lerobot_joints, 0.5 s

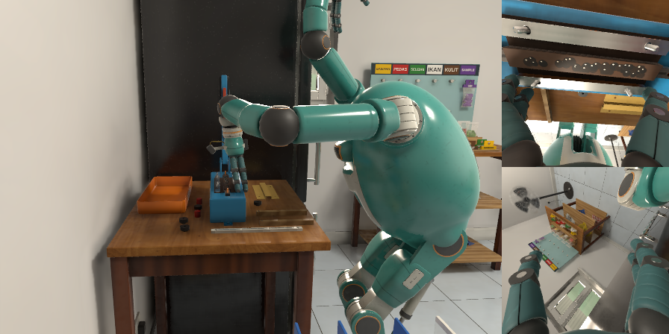R joints 160 -4 41 79 2 115 26, 119 -243 624, -49 -50 -71, 70 26 -66, 126, tips 0 -75 146, 12 74 147, -12 74 147. L joints 102 53 -65 97 -85 95 -10, 499 103 77, -10 -4 -99, 22 -98 2, 126, tips 0 90 136, 12 -93 134, -12 -84 139. Torso joints 394. Base. Camera 386 1253 381, 6 -97 -21, -100 -7 1
{"right_j1.pos": 159.7, "right_j2.pos": -4.2, "right_j3.pos": 41.5, "right_j4.pos": 79.2, "right_j5.pos": 2.3, "right_j6.pos": 114.9, "right_j7.pos": 25.7, "right_grip.pos": 100, "right_thumb_x.pos": 0.0, "right_thumb_y.pos": -74.9, "right_thumb_z.pos": 145.6, "right_index_x.pos": 11.5, "right_index_y.pos": 73.6, "right_index_z.pos": 146.7, "right_middle_x.pos": -11.5, "right_middle_y.pos": 73.6, "right_middle_z.pos": 146.7, "left_j1.pos": 102.4, "left_j2.pos": 52.7, "left_j3.pos": -64.7, "left_j4.pos": 96.8, "left_j5.pos": -85.1, "left_j6.pos": 95.2, "left_j7.pos": -10.2, "left_grip.pos": 100, "left_thumb_x.pos": 0.0, "left_thumb_y.pos": 89.9, "left_thumb_z.pos": 135.7, "left_index_x.pos": 11.5, "left_index_y.pos": -93.1, "left_index_z.pos": 133.9, "left_middle_x.pos": -11.5, "left_middle_y.pos": -84.0, "left_middle_z.pos": 139.2, "t1.pos": 393.6, "forward.pos": 0.0, "left.pos": 0.0, "turn_left.pos": 0.0}

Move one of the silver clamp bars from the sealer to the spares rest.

{"right_j1.pos": 159.7, "right_j2.pos": -4.2, "right_j3.pos": 41.5, "right_j4.pos": 79.2, "right_j5.pos": 2.3, "right_j6.pos": 114.9, "right_j7.pos": 25.7, "right_grip.pos": 100, "right_thumb_x.pos": 0.0, "right_thumb_y.pos": -74.9, "right_thumb_z.pos": 145.6, "right_index_x.pos": 11.5, "right_index_y.pos": 73.6, "right_index_z.pos": 146.7, "right_middle_x.pos": -11.5, "right_middle_y.pos": 73.6, "right_middle_z.pos": 146.8, "left_j1.pos": 102.8, "left_j2.pos": 52.8, "left_j3.pos": -64.4, "left_j4.pos": 96.9, "left_j5.pos": -84.7, "left_j6.pos": 95.5, "left_j7.pos": -10.2, "left_grip.pos": 100, "left_thumb_x.pos": 0.0, "left_thumb_y.pos": 83.1, "left_thumb_z.pos": 139.7, "left_index_x.pos": 11.5, "left_index_y.pos": -82.4, "left_index_z.pos": 139.8, "left_middle_x.pos": -11.5, "left_middle_y.pos": -83.2, "left_middle_z.pos": 139.7, "t1.pos": 393.6, "forward.pos": 0.0, "left.pos": 0.0, "turn_left.pos": 0.0}
